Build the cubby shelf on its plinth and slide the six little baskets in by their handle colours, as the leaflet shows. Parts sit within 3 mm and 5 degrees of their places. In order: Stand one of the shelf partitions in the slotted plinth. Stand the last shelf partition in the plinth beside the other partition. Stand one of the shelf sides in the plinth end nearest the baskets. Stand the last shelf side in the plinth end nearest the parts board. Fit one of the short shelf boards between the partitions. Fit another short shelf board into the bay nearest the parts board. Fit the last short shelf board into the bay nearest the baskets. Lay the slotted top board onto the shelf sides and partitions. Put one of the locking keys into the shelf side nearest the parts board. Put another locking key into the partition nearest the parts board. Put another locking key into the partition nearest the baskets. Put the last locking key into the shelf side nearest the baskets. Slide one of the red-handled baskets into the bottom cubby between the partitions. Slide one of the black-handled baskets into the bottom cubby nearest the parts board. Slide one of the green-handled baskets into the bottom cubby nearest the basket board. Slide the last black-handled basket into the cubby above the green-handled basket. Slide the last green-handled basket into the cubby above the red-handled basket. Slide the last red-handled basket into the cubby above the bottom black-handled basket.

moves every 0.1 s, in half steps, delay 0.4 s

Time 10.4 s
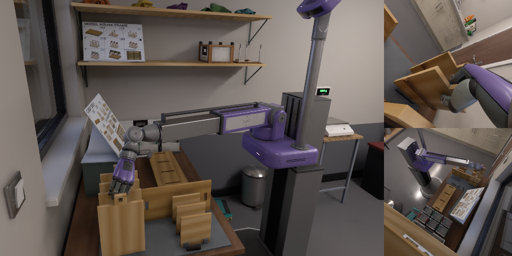C518 R439634455464593490528500404008t515534622i521557622m504557623r487557619l472555607e467585500

R509436504r500497499l500499500
R520420509500500498500
R539416516503502497500
R561414526503504495500
R578416532503504495500
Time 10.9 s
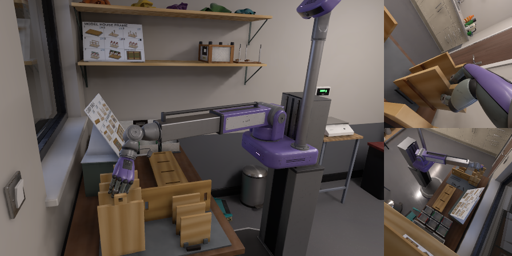C518 R439631455464593490528500404007t515535622i521557621m505557623r488557619l473554607e467583500

R587422539505506495500
R588430543507506496500
R589434549507506496500
R586436559509506496500
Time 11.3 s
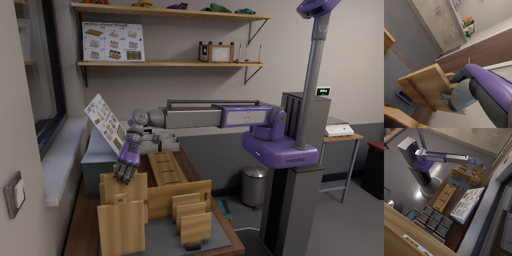C518 R446615458466594491527501404007t516535622i521558622m505556623r488555619l472554607e474569502

R580440568510508501500
R566446581513508505500
R552454596514510510500t500521491i500488496l500499500
R532468607514510512500
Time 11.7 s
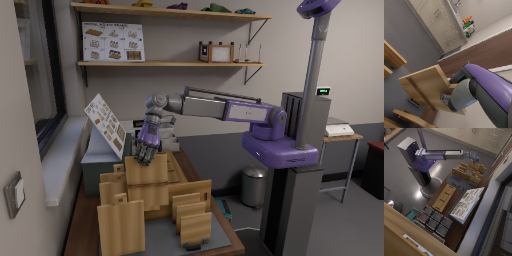C518 R464600466468595497523504403007t516535622i521558622m505556623r488555619l472554607e490556508

R516484616511508513500
R503500618509504513500
R495512618508500508500
R492524620505496505500
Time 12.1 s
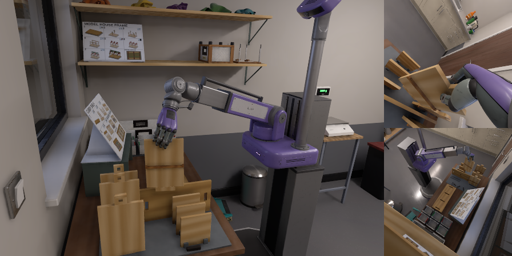C518 R477590482465593506517513402007t516535622i521558622m505556623r488555619l472553607e506546519

R491532617501494502500
R489538617500494498500
R489542615499492496500
R490542613497490495500t499521491r500499500l500501500
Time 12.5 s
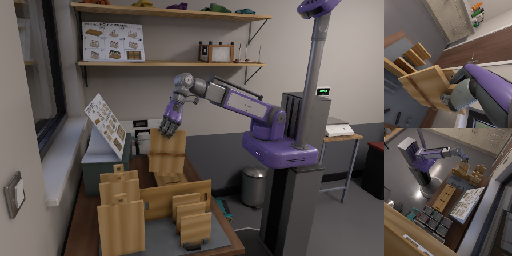C518 R478589506458590513512520403007t516535622i522558622m505556623r488555619l472553607e513546537

R492540613497490495500
R492540613495492495500
R492538613495492495500
R492536613495492495500
